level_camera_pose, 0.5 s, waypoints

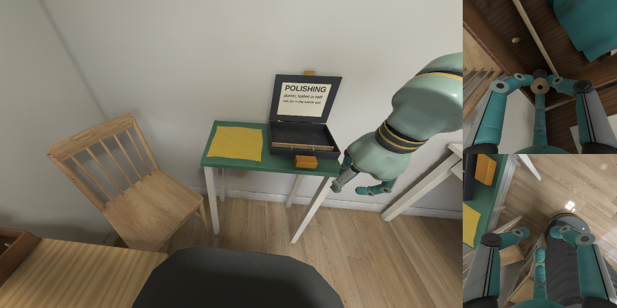R 275 327 254, 2 98 17, -11 17 -98, 40, tips 0 -28 147, 24 14 147, -24 14 147. L -784 492 204, 0 100 0, -11 0 -99, 25, tips 0 21 146, 18 -10 146, -18 -10 146. Base. Camera 553, 0 68 73, 100 0 0
R569582313502598517489517402040t500500500i500500500m500500500 L304623301500600500489500401025t500500500i500500500m500500500 B500500500

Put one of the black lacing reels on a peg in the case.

R569582313502598517489517402041t500499500m499500500 L304624301500600500489500401011t500490496i488506494m512508494
